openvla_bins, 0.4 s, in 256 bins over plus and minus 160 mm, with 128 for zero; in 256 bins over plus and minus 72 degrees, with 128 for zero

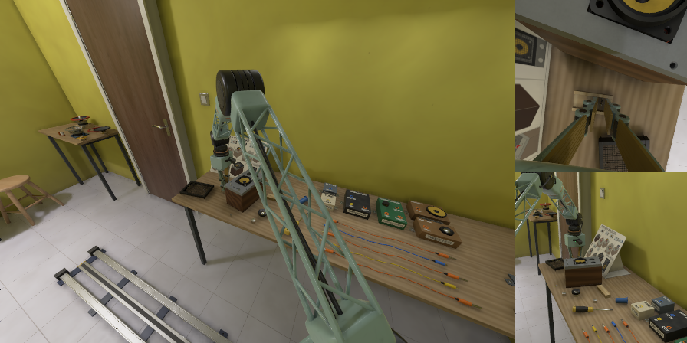R -208 99 1124, 0 85 53, -43 48 -77, 18. Base. Head -24 32. Camera 722, 0 -84 -54

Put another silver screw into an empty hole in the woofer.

128 133 131 128 128 128 26 128 128 128 128 128
